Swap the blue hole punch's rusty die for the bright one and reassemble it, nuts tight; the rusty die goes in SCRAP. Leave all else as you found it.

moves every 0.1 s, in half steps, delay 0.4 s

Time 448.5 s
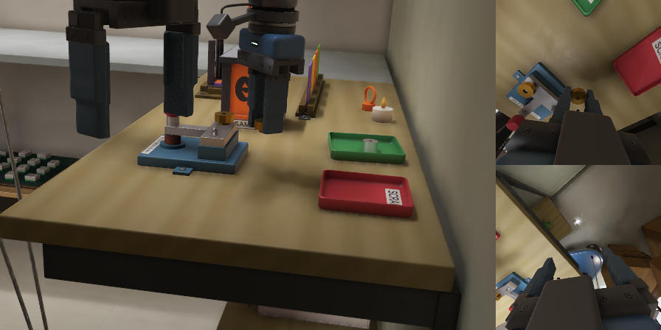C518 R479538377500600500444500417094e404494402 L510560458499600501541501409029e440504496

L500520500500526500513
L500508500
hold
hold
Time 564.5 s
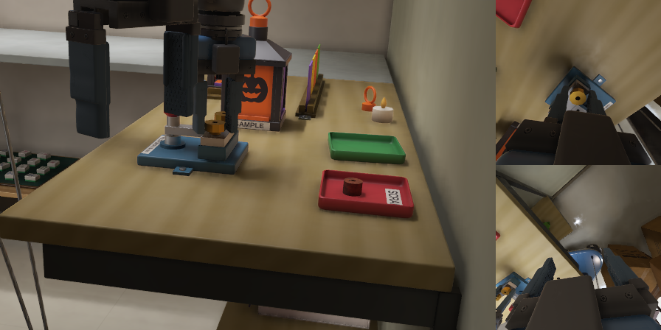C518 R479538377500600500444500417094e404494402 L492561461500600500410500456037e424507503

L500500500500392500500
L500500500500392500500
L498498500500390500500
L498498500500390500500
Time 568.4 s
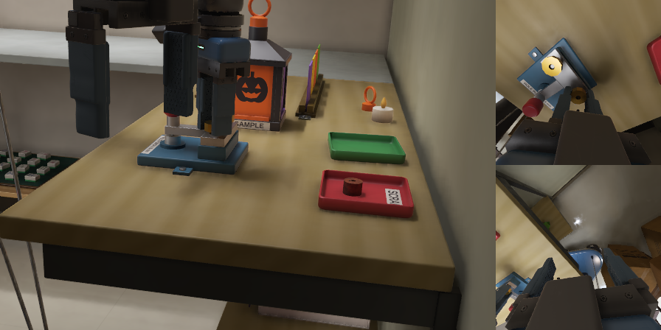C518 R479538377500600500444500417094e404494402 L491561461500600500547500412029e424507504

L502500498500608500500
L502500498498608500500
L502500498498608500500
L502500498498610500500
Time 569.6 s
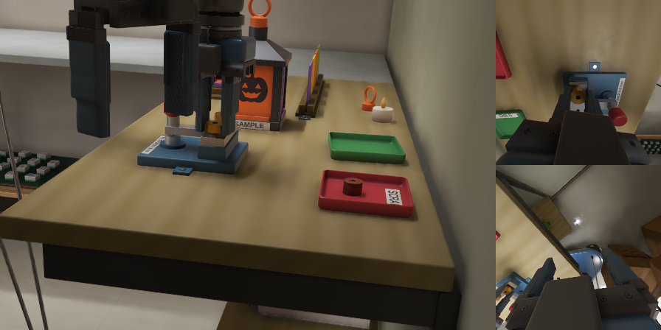C518 R479538378500600500444500417094e404494402 L492561461500600500410500543029e424507504

L498500498500562500509
L498500498500520500500
hold
L498500498500500502500
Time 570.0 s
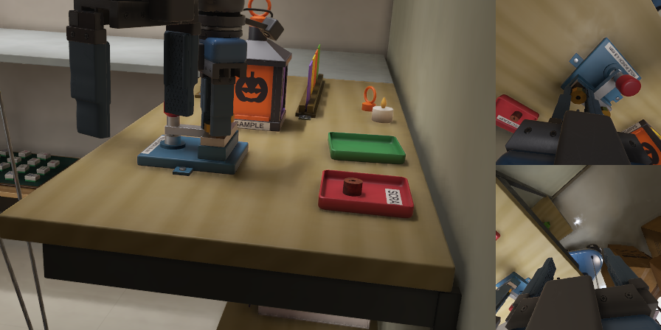C518 R479538378500600500444500417094e404494402 L492561461500600500472500596029e424507503

hold
L500498500500492500500
L500498500500454500500
L500500500500412500500
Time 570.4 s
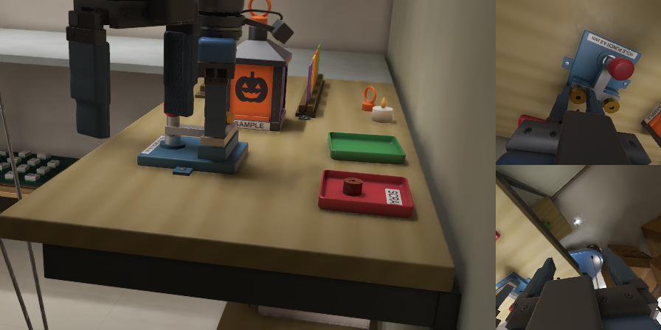C518 R479538377500600500444500417094e404494402 L492561461500600500500500600038e424507504

L500500500500394500500
L500500500500392500500
L500500500500392500500
L498500500500390500500
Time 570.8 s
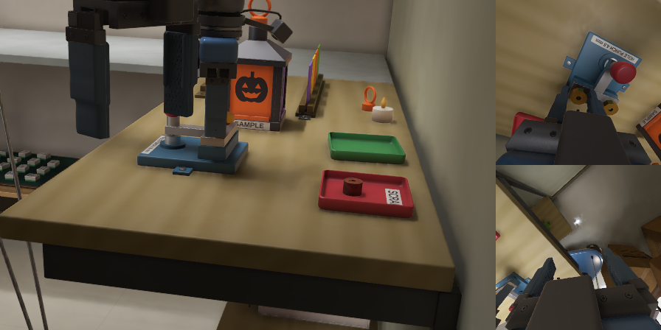C518 R479538377500600500444500417094e404494402 L492561461500600500485500599038e424507503

L498498500500390500500
L500498500500392500500
L500500500500392500500
L498500500500392502500
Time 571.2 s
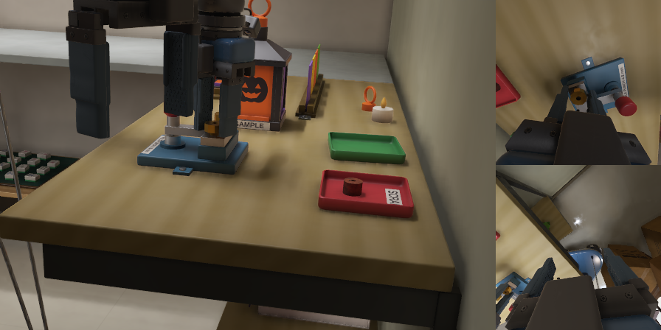C518 R479538377500600500444500417094e404494402 L492561461500600500417500556038e424507503

L498500500500392502500
L500500502500390500500
L500500500500390500500
L500500500500392500500
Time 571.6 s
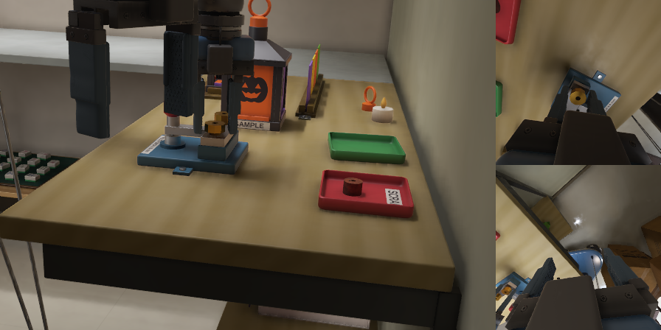C518 R479538377500600500444500417094e404494402 L492561461501600499403500476038e424507504

L500498500500392500500
L498498500500392500500
L498500500500392500500
L500500500500390500500
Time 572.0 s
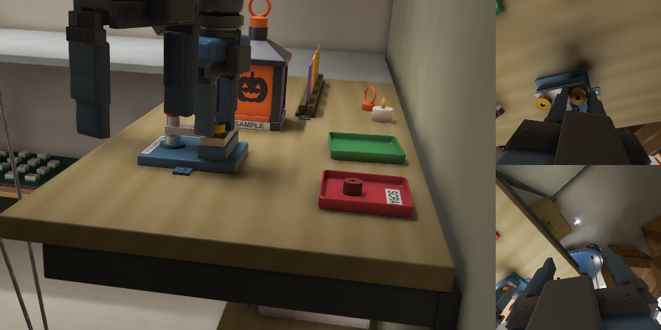C518 R479538377500600500444500417094e404494402 L492561461500600500453500412038e424507504

L500500500500390500500
L500500500500392500500
L500500502500392500500
L500498502500392500500
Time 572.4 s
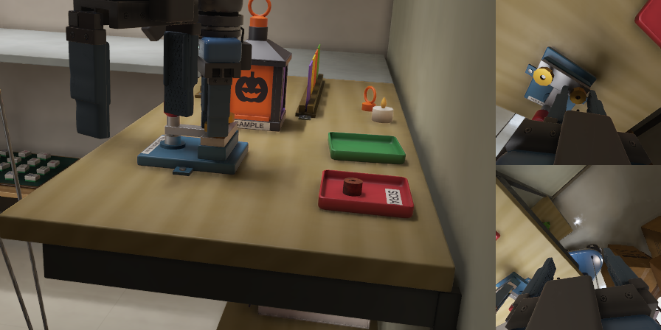C518 R479538377500600500444500417094e404494402 L492561461501600500534500406038e424507504

L498498500500390500500
L500500500500390500500
L500500500500392500500
L500500500500400500500
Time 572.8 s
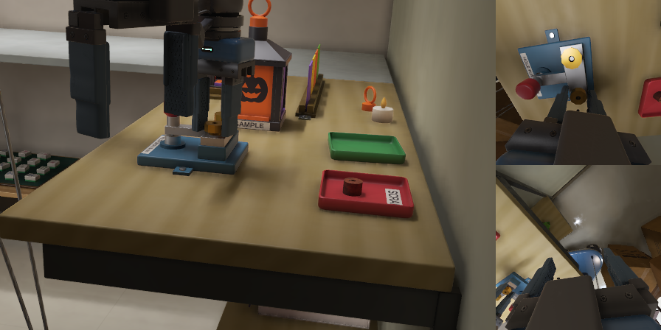C518 R479538377500600500444500417094e404494402 L492561461500600500588500453038e424507504

L500500500500438500500
hold
L500498500500498500500
L498498500500500500485
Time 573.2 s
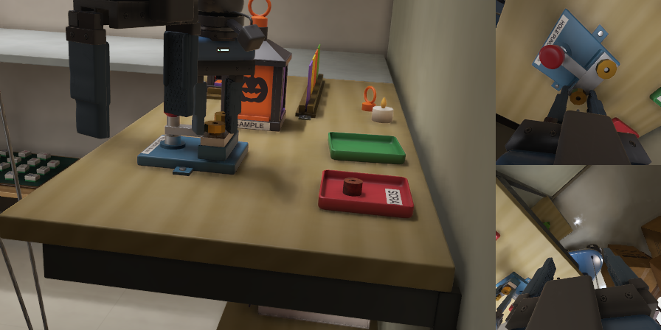C518 R479538377500600500444500417094e404494402 L492561461500600500590500544038e424507504

hold
hold
L500500500
hold
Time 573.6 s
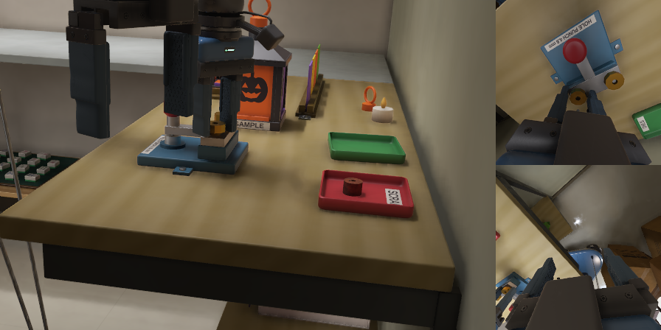C518 R479538377500600500444500417094e404494402 L492561461500600500574500567038e424507504

hold
hold
L500500498500500500492
hold
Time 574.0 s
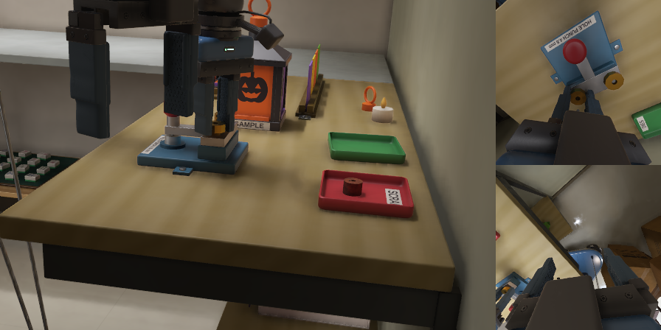C518 R479538377500600500444500417094e404494402 L492561461500600500574500567029e424507504

hold
L500500498500546500500
L500500498500592500500
L500500498498608500500
L500500498498610500500
L498500498500610500500
L498500498500610500500
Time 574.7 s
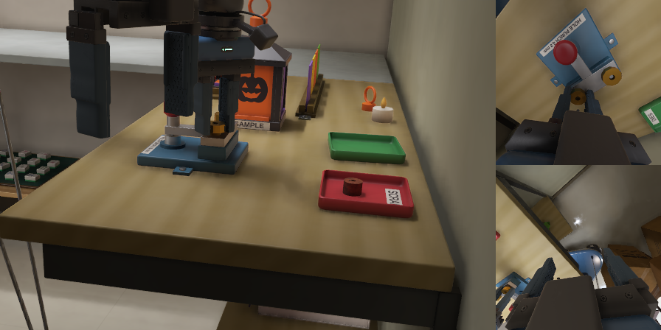C518 R479538378500600500444500417094e404494402 L492561461500600501588500547029e424507504

L498500498498610500500
L498500498500610500500
L498500498500610500500
L496500499500610502500
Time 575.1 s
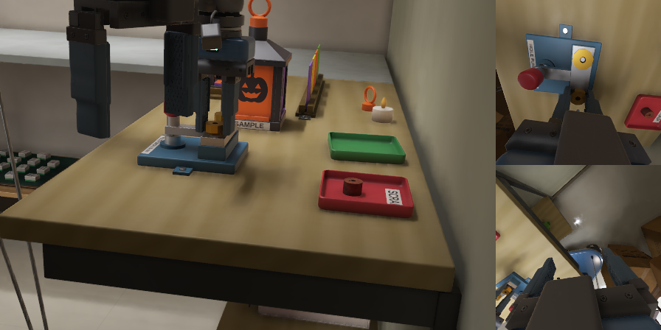C518 R479538378500600500444500417094e404494402 L492561461500600500594500466029e424507504

L496500499500610502500
L496500499500610500500
L496500499500610502500
L496500501500610502500
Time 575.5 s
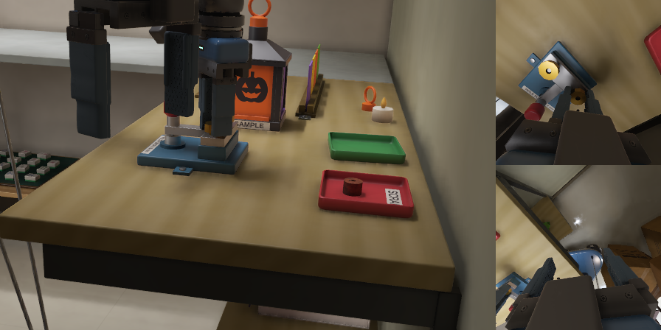C518 R479538377500600500444500417094e404494402 L492561461501600500538500407029e424507504

L496500501500608500500
L496500501500608500500
L496500501500610500500
L496500501500610500500
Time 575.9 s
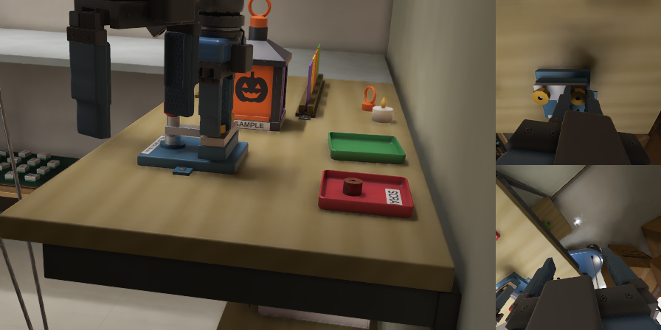C518 R479538377500600500444500417094e404494402 L492561461501600500456500410029e424507504

L496500501500610500500
L498500502500610500500
L498500502500610500500
L498500502500608500500
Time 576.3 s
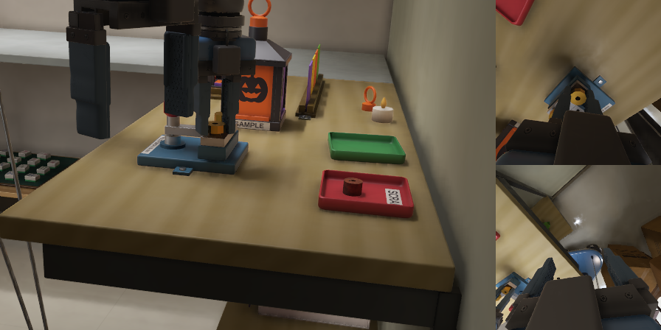C518 R479538377500600500444500417094e404494402 L492561461500600500404500472029e424507504

L498500502500608500500
L498500502500608500500
L498500500500608500500
L500500500500602500510
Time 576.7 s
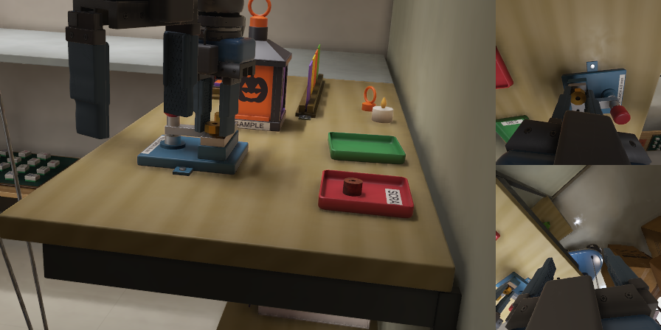C518 R479538377500600500444500417094e404494402 L492561461500600500415500553029e424507504

L500500500500564500508
hold
L500500500
L500500500500492500500
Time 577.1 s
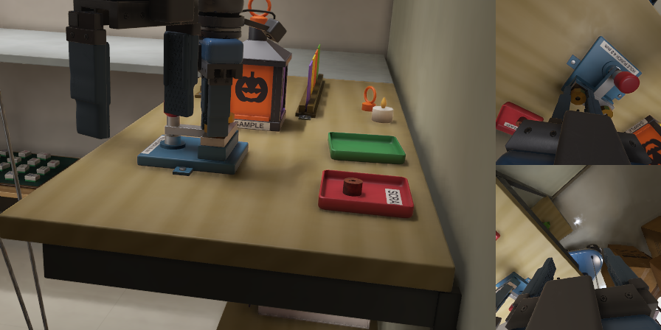C518 R479538377500600500444500417094e404494402 L491561461500600500482500598029e424507504

L500500500500454500500
L500500500500412500500
L500498500500394500500
L500498500500392500500
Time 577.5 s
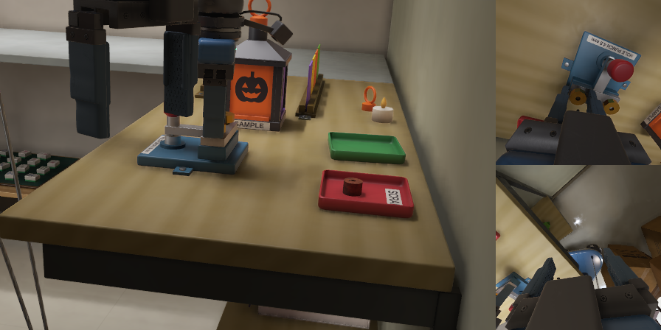C518 R479538377500600500444500417094e404494402 L491561461500600500499500600037e424507504

L500500500500390500500
L500500500500390500500
L500500500500392500500
L500500500500400500500
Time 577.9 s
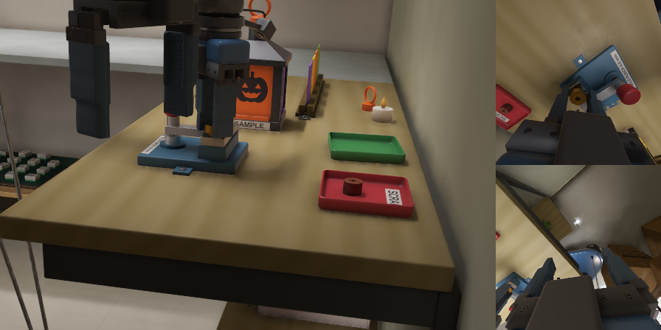C518 R479538377500600500444500417094e404494402 L492561461500600500438500579037e424507504

L500500500500438500500
L500500500500478500500
hold
L500498500500502500486
